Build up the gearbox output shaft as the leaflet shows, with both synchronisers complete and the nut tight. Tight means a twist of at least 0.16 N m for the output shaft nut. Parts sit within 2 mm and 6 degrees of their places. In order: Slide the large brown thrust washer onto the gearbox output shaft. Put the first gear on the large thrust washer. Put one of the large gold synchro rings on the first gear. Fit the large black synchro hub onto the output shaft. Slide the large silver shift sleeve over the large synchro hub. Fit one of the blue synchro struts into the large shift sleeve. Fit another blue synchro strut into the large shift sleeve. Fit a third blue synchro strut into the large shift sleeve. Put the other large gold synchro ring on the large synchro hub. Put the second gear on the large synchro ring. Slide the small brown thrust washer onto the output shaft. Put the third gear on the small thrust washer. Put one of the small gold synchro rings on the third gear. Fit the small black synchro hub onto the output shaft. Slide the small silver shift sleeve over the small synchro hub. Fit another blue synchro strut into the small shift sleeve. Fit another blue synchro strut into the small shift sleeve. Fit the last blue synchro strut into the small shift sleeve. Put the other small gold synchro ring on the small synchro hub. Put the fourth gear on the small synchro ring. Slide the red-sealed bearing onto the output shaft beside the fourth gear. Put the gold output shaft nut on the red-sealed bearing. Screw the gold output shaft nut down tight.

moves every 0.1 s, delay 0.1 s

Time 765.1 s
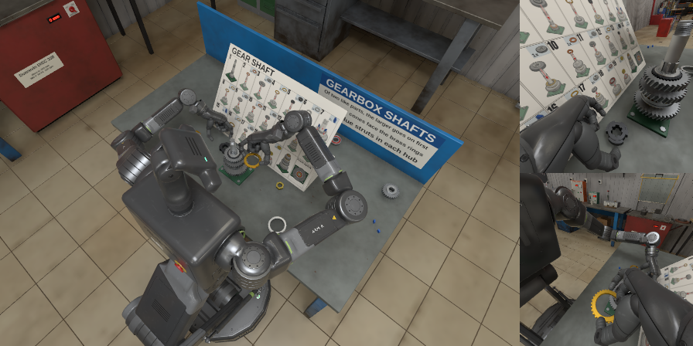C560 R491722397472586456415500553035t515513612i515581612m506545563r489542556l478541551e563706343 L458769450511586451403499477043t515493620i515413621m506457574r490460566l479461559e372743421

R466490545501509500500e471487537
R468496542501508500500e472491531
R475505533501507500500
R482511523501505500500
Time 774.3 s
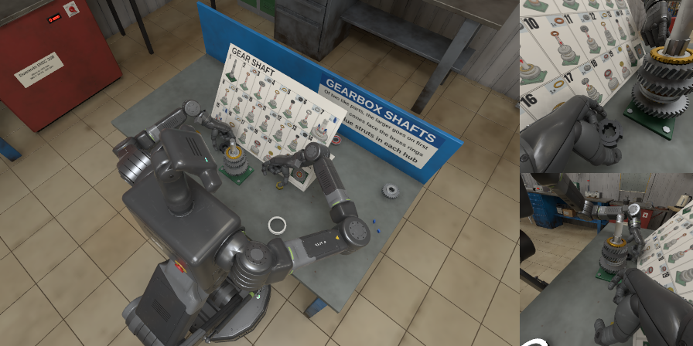C560 R513760393467586461424500565039t515510615i515584616m506544574r490540566l479540559e569723324 L462779446513587452403500475043t515493625i515414626m506457575r490460566l478461560e373748416

Lt500490500i500511500
Lt500491500i500505500
Lt500502500i500501500
Lt501495499i501509499m500500498r500500499l500500499
Lt502486498i502518497m500500497r500500497l501500497
Lt501479496i502522495m500500497
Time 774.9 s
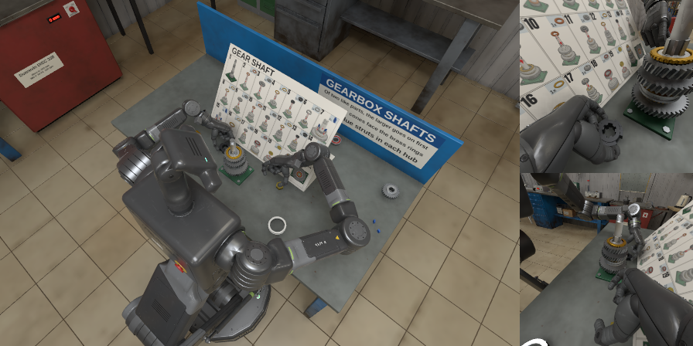C560 R513760393467586461424500565039t515510615i515584616m506544574r490540566l479540559e569723324 L462780446513587452403500475032t515487625i515424625m506457572r490460564l479461558e373748416

Lt501479497i502520496m500500497r500500497l501499497
Lt501476496i502523495m500500497r500500497l501499497
Lm500500497r500500497
Lm500500497r500500497l500500498
hold
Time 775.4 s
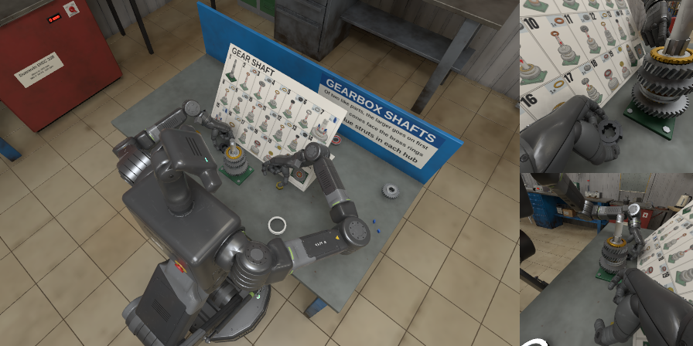C560 R513760393467586461424500565039t515510615i515584616m506544574r490540566l479540559e569723324 L462779446513587452403500475031t515487624i515424625m506457568r490460560l479460554e373748416

Li503522495m500500497r500499497l500500498
L500496499
L500493499m500500497r500499498l500499498
L501487498
L501482497t503477496m500499498r500499499
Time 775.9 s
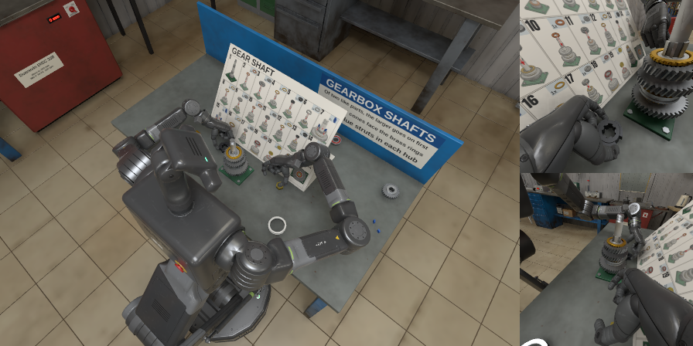C560 R513760393467586461424500565039t515510615i515584616m506544574r490540566l479540559e569723324 L462778446513587452403500475031t514487624i515424625m506457564r490459557l479460552e373747417

L502471495500502500500
L504462492500505500500m500499499r499499499l500499499
L507451487500508500500
L509444483500510500500
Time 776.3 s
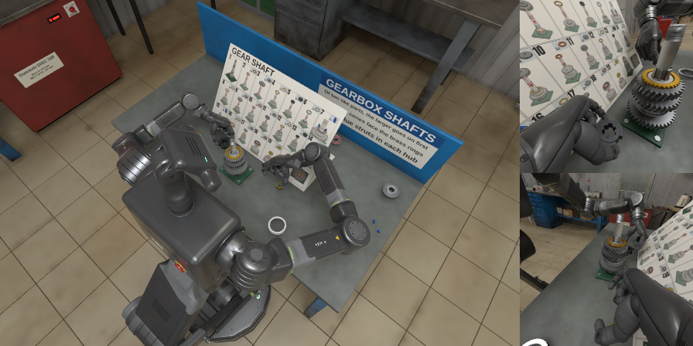C560 R513760393467586461424500565039t515510615i515584616m506544574r490540566l479540559e569723324 L463764444510587451402500480032t515487624i515424625m506455563r490458556l478459551e374743421

L509438481500510500500r500499499
L509437480500511500500
L510437480500511500500
L510437480500511500500
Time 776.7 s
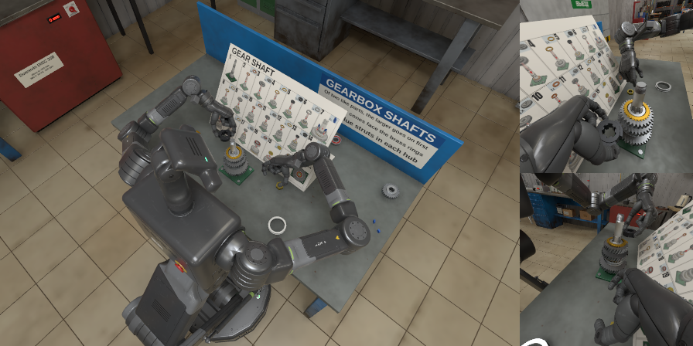C560 R513760393467586461424500565039t515510615i515584616m506544574r490540566l479540559e570723324 L467739436503587450400500495032t515487624i515424625m506455563r490457556l478458551e382737431

L510441481500510500500
L510448480500510500500
L512462475499509500500
L514476470499508500500
